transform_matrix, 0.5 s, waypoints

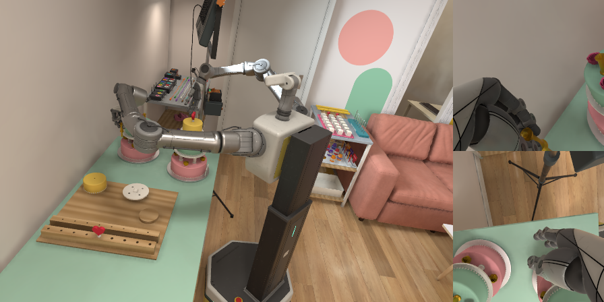R 734 25 341, 8 91 -41, -4 -41 -91, 45, tips 26 88 116, 35 145 115, 6 155 121, -23 146 116. L 699 453 293, 4 1 -100, -95 -31 -4, 5, tips 17 -39 134, 25 -61 135, 7 -61 135, -11 -47 60. Base. Camera -584 1141 1027, 55 -67 -50, -71 -69 15
right matrix: 0.996 -0.036 0.080 0.734 -0.088 -0.410 0.908 0.025 0.000 -0.912 -0.411 0.341; gripper: 0.045; thumb: 0.026 0.088 0.116; index: 0.035 0.145 0.115; middle: 0.006 0.155 0.121; ring: -0.023 0.146 0.116
left matrix: 0.309 -0.950 0.041 0.699 -0.951 -0.309 0.012 0.453 0.001 -0.043 -0.999 0.293; gripper: 0.005; thumb: 0.017 -0.039 0.134; index: 0.025 -0.061 0.135; middle: 0.007 -0.061 0.135; ring: -0.011 -0.047 0.060
base: 0.000 0.000 0.000

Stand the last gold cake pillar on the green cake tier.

right matrix: 0.996 -0.036 0.080 0.734 -0.088 -0.409 0.908 0.025 0.000 -0.912 -0.411 0.341; thumb: 0.026 0.089 0.116
left matrix: 0.119 -0.992 0.048 0.757 -0.993 -0.119 0.004 0.344 0.002 -0.048 -0.999 0.322; gripper: 0.000; thumb: 0.015 -0.050 0.130; index: 0.024 -0.054 0.133; middle: 0.006 -0.056 0.133
